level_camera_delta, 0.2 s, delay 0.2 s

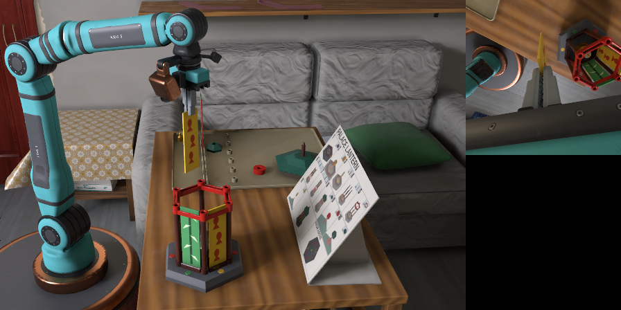R -113 552 1327, 0 100 1, 74 1 -68, 3. Base. Camera 931, 0 46 89, 100 0 0

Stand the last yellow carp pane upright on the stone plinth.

R498471407499523501497
